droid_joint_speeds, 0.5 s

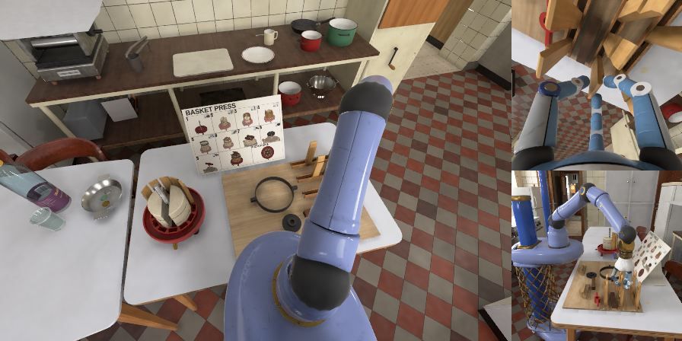R joints 30 52 -17 76 17 55 -51, 492 -366 150, 0 0 -100, 100 0 0, 26, tips 0 -21 146, 18 11 146, -18 10 146. Torso joints 578. Base. Head -13 54. Camera 11 135 832, 57 -13 -81, -22 -97 0

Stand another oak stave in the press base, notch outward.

[0.00, 0.00, 0.00, 0.00, 0.00, 0.00, 0.00, 1.00, 0.000, 0.017, 0.000, -0.015, -0.008, 0.000, 0.011, -0.007, 0.000, 0.000, 0.000, 0.000, 0.000, 0.00, 0.00]
